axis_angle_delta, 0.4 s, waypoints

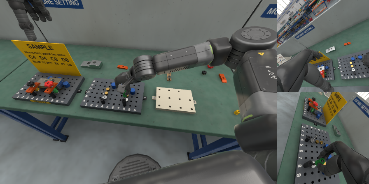R 426 -20 105, 0 0 -100, 76 65 0, 11, tips 16 31 124, 24 57 126, 6 58 125, -10 43 56, -22 42 51. L 429 166 429, 0 0 -100, -100 0 0, 96, tips 15 12 123, 21 -106 124, 4 -106 125, -13 -107 122, -28 -104 102. Base. Head -12 51. Camera 72 -15 547, 60 -13 -79, -21 -98 0

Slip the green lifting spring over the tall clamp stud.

right position: 0.0 0.0 -1.1; rotation: 0.04 -1.00 -0.03 0.2; gripper: 0.0; thumb: 0.1 1.0 -0.2; index: -0.2 -0.6 -0.2; middle: 0.0 -0.3 -0.1; ring: 0.0 0.0 0.0; little: 0.1 0.0 0.0
left position: 0.0 0.0 0.0; rotation: -0.29 -0.96 -0.04 0.2
base: 0.0 0.0 0.0
